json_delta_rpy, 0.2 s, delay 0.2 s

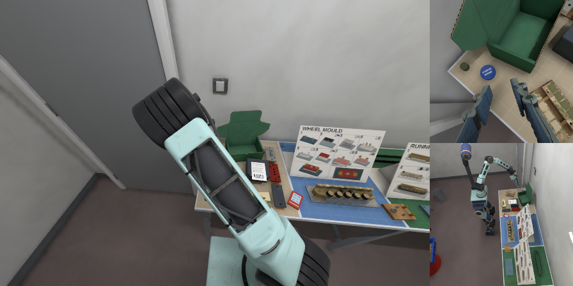R 567 212 144, 39 -33 -86, -60 -80 3, 38. Base. Head 6 46. Camera 0 143 747, 69 7 -72, 10 -100 0

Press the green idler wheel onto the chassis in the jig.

{"arm": {"position": {"x": 36.9, "y": 16.8, "z": -15.8}, "rotation": {"roll": -0.6, "pitch": -0.7, "yaw": -2.5}}}
